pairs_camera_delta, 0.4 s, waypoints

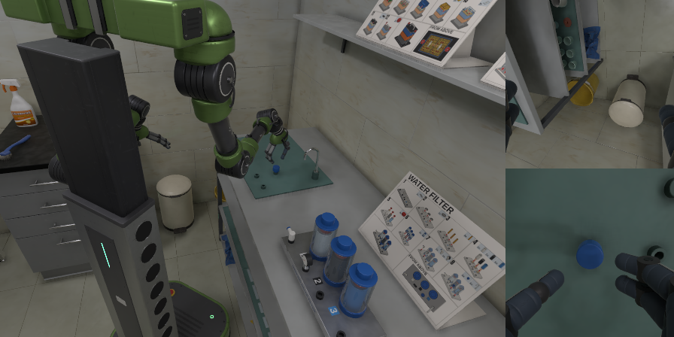R 116 -50 1485, -4 83 56, -86 25 -43, 47, tips 0 -33 145, 12 32 147, -12 31 147. L -445 -82 1375, 31 60 74, -94 32 13, 126, tips 0 75 145, 12 -74 147, -12 -74 147. Base. Camera 883, 4 -83 -56

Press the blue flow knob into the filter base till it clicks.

R: position x=-1 y=+4 z=+2 rotation rx=+0.3 ry=+0.0 rz=+0.0 grip=+1 thumb thumb_x=+0 thumb_y=+1 thumb_z=+0 index index_x=+0 index_y=+0 index_z=+0 middle middle_x=+0 middle_y=-1 middle_z=+0 | L: position x=+0 y=+0 z=+0 | base forward=+0 left=+0 turn_left=+0.0
